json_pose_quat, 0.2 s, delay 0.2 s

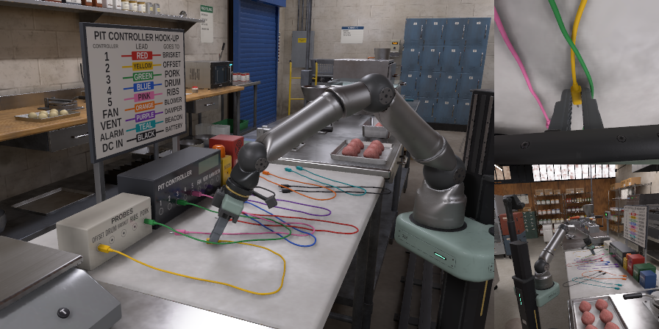R 755 -27 19, 39 -16 -91, 38 93 0, 12. Camera 1083 930 478, -38 -89 -26, -92 39 1
{"arm": {"position": [0.755, -0.027, 0.019], "rotation": [0.212, 0.188, 0.958, -0.041], "gripper": 0.012}}

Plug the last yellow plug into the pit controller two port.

{"arm": {"position": [0.735, -0.019, 0.024], "rotation": [0.212, 0.192, 0.957, -0.041], "gripper": 0.000}}
